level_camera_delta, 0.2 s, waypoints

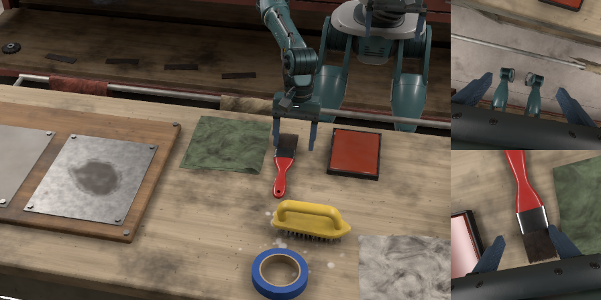R 142 1013 1186, -6 97 -23, -97 0 22, 75. L 398 844 1403, 0 100 0, -98 0 22, 110. Camera 1902, -2 66 75, 100 2 0

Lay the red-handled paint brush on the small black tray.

R500499499498500500500 L500500500
